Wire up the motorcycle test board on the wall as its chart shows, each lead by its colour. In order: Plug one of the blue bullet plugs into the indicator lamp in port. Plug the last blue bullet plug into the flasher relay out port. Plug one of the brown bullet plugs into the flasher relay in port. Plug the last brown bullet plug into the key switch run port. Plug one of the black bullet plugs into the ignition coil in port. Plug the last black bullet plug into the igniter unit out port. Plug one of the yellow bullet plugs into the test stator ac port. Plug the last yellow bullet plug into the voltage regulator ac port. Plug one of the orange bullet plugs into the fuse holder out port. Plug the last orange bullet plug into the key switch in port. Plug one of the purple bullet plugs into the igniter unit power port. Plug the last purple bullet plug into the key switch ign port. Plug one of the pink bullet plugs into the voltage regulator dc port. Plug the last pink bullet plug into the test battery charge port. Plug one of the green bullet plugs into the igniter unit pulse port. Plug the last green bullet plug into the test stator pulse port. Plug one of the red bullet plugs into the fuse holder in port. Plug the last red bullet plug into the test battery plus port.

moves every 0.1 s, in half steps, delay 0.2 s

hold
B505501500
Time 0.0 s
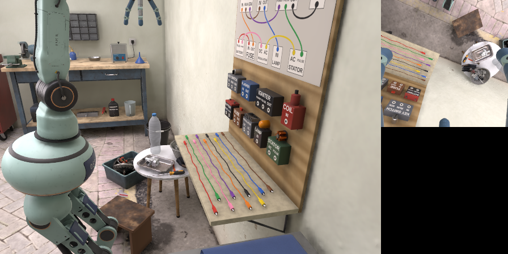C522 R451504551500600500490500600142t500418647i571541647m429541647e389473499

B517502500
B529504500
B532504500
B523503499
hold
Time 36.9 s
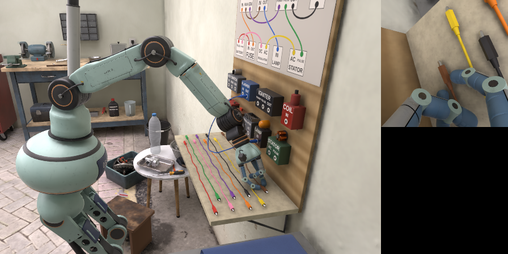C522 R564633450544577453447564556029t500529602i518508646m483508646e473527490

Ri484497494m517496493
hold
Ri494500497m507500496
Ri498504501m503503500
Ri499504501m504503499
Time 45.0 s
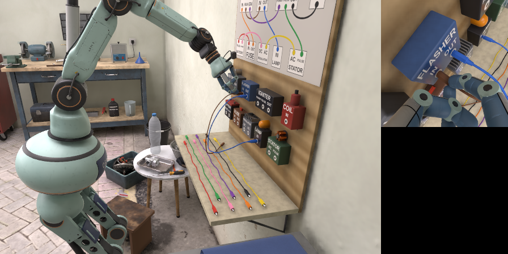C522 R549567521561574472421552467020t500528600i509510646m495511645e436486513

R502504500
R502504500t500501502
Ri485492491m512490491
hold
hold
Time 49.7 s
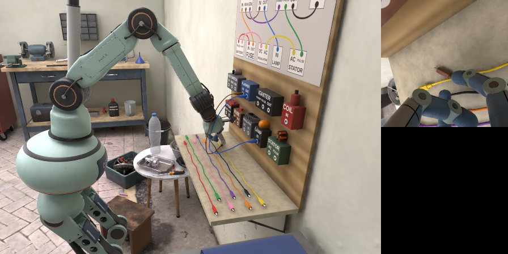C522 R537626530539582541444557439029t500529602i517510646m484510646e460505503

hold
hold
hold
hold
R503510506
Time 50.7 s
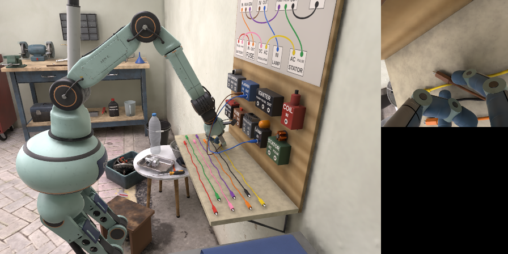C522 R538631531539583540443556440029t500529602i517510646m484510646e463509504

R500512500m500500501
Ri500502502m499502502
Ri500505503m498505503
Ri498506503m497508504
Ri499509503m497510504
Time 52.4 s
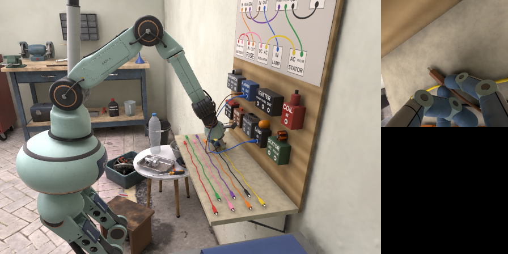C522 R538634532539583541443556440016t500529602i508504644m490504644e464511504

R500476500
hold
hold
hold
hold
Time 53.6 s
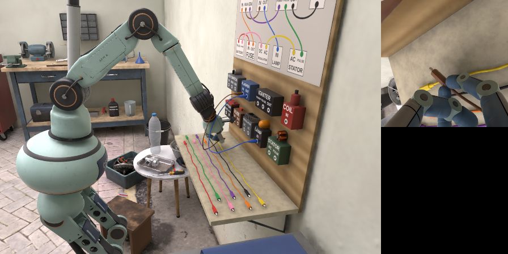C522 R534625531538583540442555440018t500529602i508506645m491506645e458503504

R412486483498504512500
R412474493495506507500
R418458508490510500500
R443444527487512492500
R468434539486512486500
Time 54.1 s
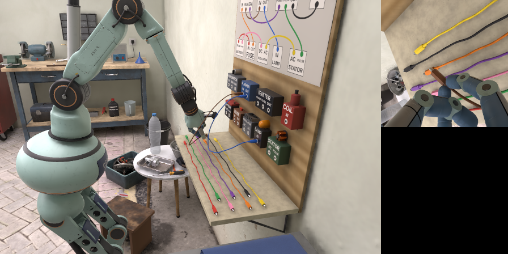C522 R512618528537586535436550442017t500529602i508506645m491506645e443490504

R489434544485512484500
R499434545485512484500
R507434545488512488500
R519430544492516487500
R538426539494522489500
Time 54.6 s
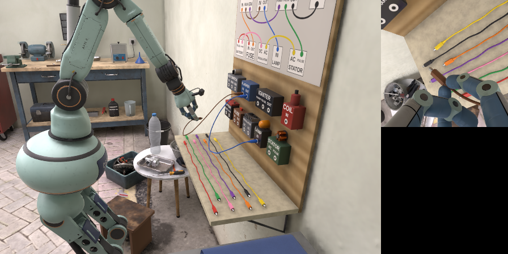C522 R509599540552584518436552443018t500529602i508506645m491506645e425480509

R551426531497526492500
R562426523499528496500
R567428516502530498500
R564432510504528501500
R555442506507526503500
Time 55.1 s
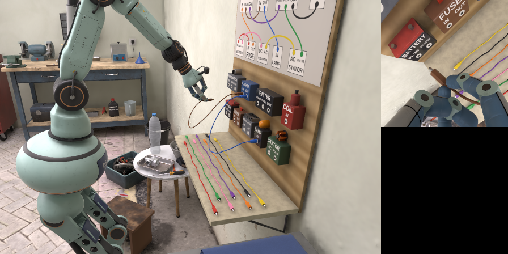C522 R523579547559581503427554458018t500529602i508506645m491506645e422479512

R543456502507520503500
R531470501504512501500
R514486500502506500500
hold
R500498500
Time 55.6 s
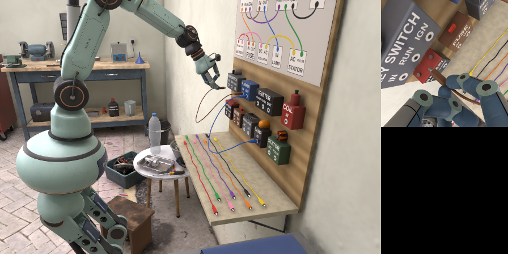C522 R533569547557582497421554472018t500529602i508506645m491506645e426481514

hold
R502500500
R509498503500500502500
R515498506499500504500
R519498507499498504500
R519500507499498504500
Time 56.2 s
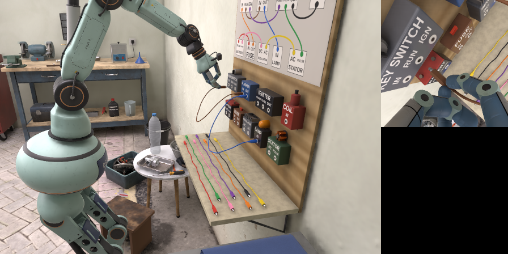C522 R535568548556583497420553472018t500529602i508506645m491506645e428482515

R517498504
R515500504
R512500502
R512498502
R511498504
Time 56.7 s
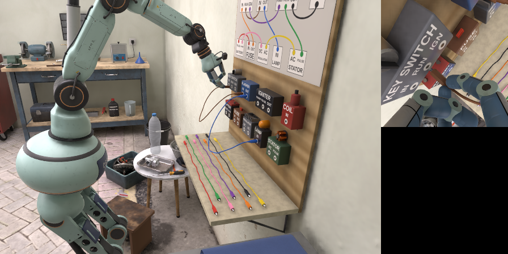C522 R539568549554584497419551471018t500529602i508507645m491506645e432484516

R511498504
hold
R506500501
hold
hold
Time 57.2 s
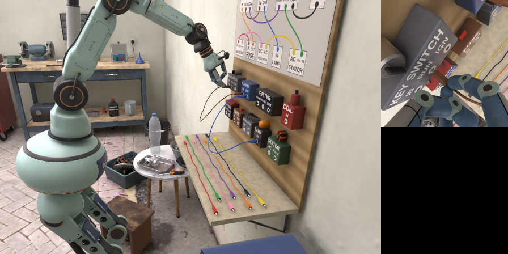C522 R541568550554584497419551471020t500529602i508509645m491509645e433485517

hold
hold
hold
Ri492491496m508492496
Ri487488490m513488490
Rm513489490
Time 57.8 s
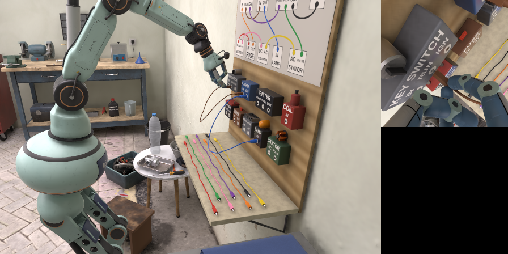C522 R541568549554584497419551471019t500529602i508508645m492508645e433485517

Rt500499498i488493491
Ri488496493m513495492
hold
hold
hold
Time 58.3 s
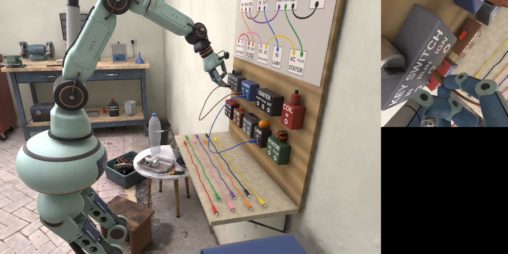C522 R540568549554584497419551472014t500528600i507504643m492504644e433485517

hold
hold
R511500504
R517500505
R521500505
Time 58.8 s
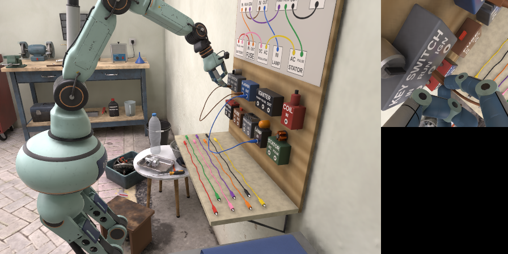C522 R541568549554584497419551472015t500528600i507505644m492505644e433485517

R523500507
R523502507
R521502505
hold
R515500504
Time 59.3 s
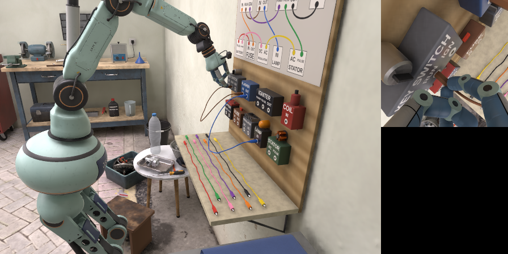C522 R543567550553584497418550471019t500528600i507510644m491510645e435487518

R506502501
R500504500
R500502500
hold
hold
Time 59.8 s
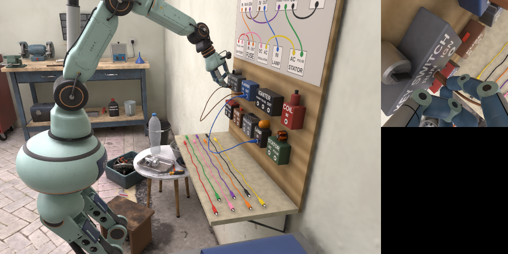C522 R542568550554584497419551471016t500528600i507507644m491507644e434486517

hold
Rt500500499i504502499m497502499
Ri507504499m493504499
Ri507504499m492504499
Rt500500501i508504499m492504499
Ri505502502m496501502
Rt500500502i502499503m500499503
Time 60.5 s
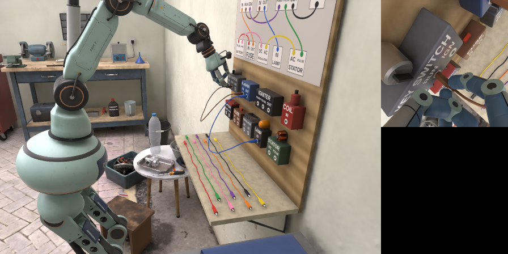C522 R543568550554584497419551471025t500528599i513510643m486510643e435486517

Rt500501502i499498503m502497503
Ri498498502m502498502
hold
hold
hold
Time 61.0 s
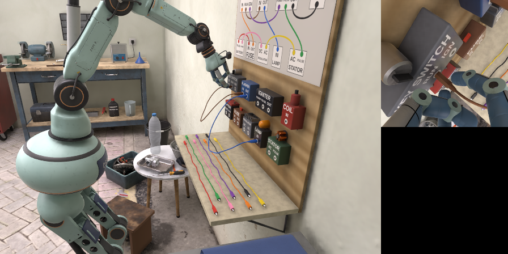C522 R543568550554584497419551471027t500529602i515509646m484509647e434486517

R483486496
R464472489502500498500
R454466465504508497500
R452470437504518499500
R455476416504526501500
R461484407504530501500
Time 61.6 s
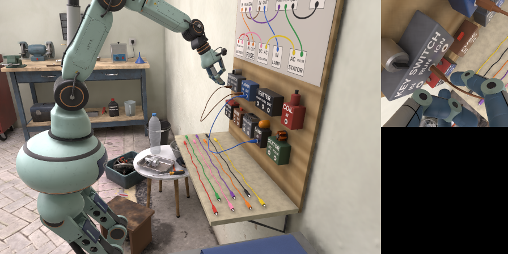C522 R535562545555583496419553476027t500529602i515509646m484509647e424480512

R471496401504534501500
R481510400502536502500
R493522402500538502500
R504532404501538504500
R512542407501536506500
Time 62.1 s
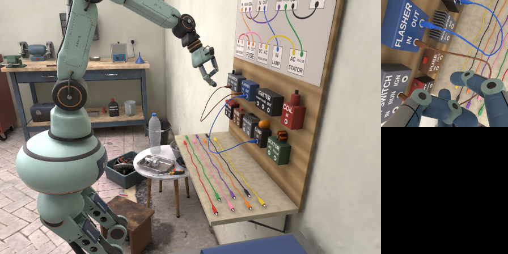C522 R527561518552584484415553503027t500529602i515509646m485509647e417477506

R516548406501538504500
R518550406498538502500
R519550410498536502500
R519550410500536502500
R519550410500536500500
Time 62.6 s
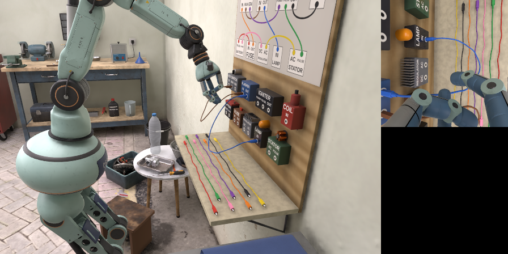C522 R530573492541586468420550533027t500529602i515509646m485509647e428481504

R521554410498536500500
R521560414498536498500
R524566421499536496500
R528570429499536496500
R531578437499538494500
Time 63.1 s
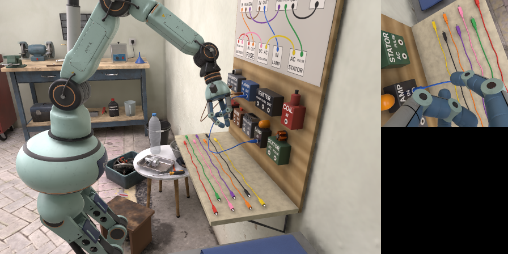C522 R534588468528586457435550558027t500529602i515509646m485509647e444491499

R532586445499536492500
R535590454498536490500
R535590464498534488500
R532584471498530488500
R527572476498524488500
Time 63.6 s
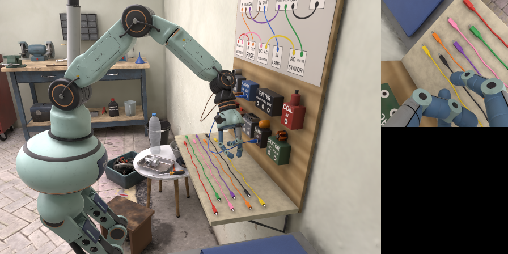C522 R543611452516585449462553576027t500529602i515509646m485509647e463510493

R522552483498518490500
R515536490499512492500
R507520495499506496500
R502506500500502498500
hold
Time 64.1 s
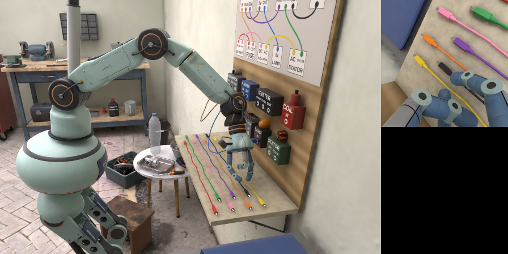C522 R548626447513583446481556581027t500529602i515509646m485509647e471522491

hold
R501508492
R502518484
R502526484498500500500
R502528490498500502500
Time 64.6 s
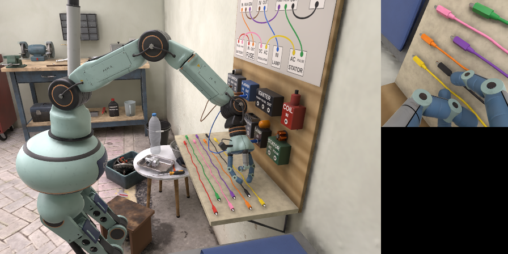C522 R548627446514583446482556581027t500529602i515509646m485509647e471523490

R501526496
R500522498500500502500
R500512500
Ri501501502m500502501
Ri502503503m500505502
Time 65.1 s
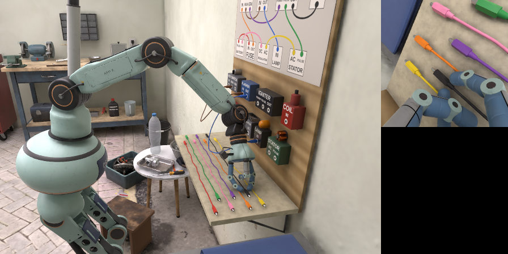C522 R549633444513583445481556580025t500529602i514507645m485507646e473528490

Ri502505504m500507503
Ri491498500m510500500
Ri483494491m517495491
Ri484495491
Ri491499494m508499495
Ri492501496m507502497
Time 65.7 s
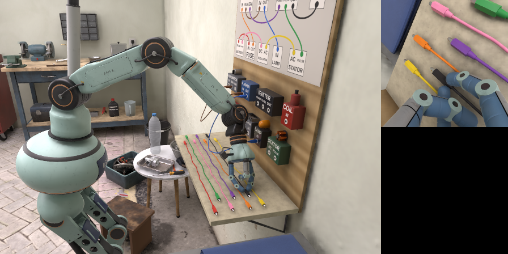C522 R549634444512583445481556580015t500529602i508503645m492504644e474528490

Ri492501497
Rt500499498m507501498
hold
hold
hold
